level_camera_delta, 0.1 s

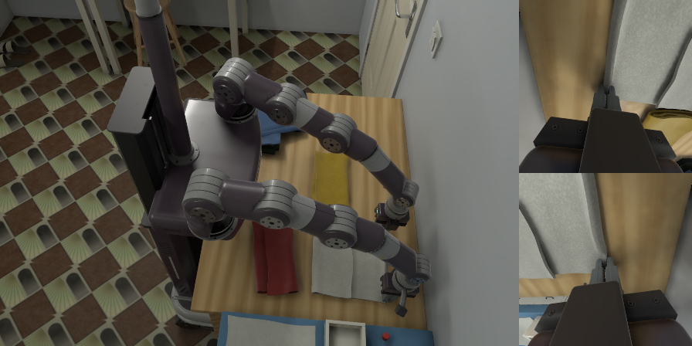R 374 1324 457, -11 99 1, 99 12 -10, 7. L 393 1325 682, -8 100 0, -99 -8 10, 6. Base. Camera 2140, -1 83 57, 100 1 0

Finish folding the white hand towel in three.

R495485500500500499501 L496487500501499499501 B500500500
